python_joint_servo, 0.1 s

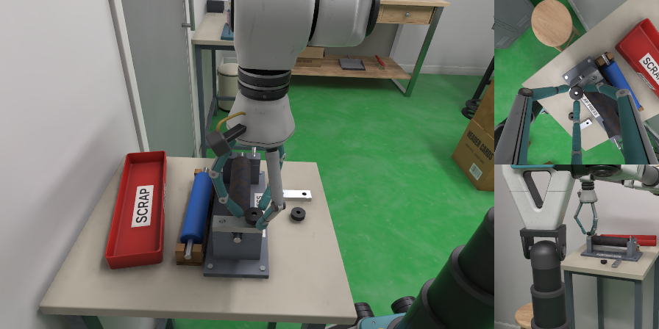R joints 68 31 -78 116 73 -98 157, 497 -39 116, 0 0 -100, 26 -97 0, 33, tips 0 -23 199, 20 11 200, -20 12 199. Torso joints 451. Camera 569 295 468, -14 -79 -60, -99 14 3
arm.servo_j([1.192, 0.534, -1.363, 2.016, 1.268, -1.718, 2.735])
arm.gripper.move(0.033)
arm.move_thumb(0.000, -0.023, 0.199)
arm.move_index(0.020, 0.011, 0.200)
arm.move_middle(-0.020, 0.012, 0.199)
torso.move(0.451)

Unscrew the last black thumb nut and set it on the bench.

arm.servo_j([1.195, 0.535, -1.366, 2.015, 1.271, -1.714, 2.689])
arm.gripper.move(0.025)
arm.move_thumb(0.000, -0.019, 0.199)
arm.move_index(0.015, 0.008, 0.200)
arm.move_middle(-0.016, 0.009, 0.199)
